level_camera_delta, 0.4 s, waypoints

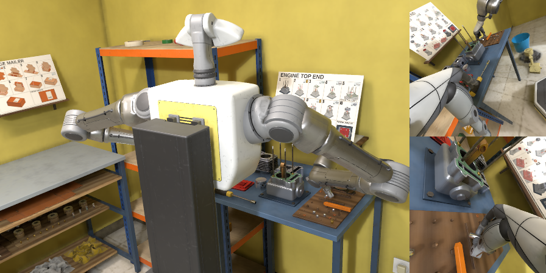R 456 774 1464, 32 95 3, -5 -1 100, 0, tips 18 39 122, 19 62 124, 7 48 70, -11 46 62. L -115 699 1563, 0 100 0, -99 0 -17, 104, tips 9 10 133, 25 -112 135, 6 -113 135, -11 -113 131. Base. Camera 817, -2 31 95, 100 8 0

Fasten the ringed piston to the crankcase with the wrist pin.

R513499503502480483500t500504498i501495498m500500500r500500500 L500500500500500500500t500500500i500500500m500500500 B500500500
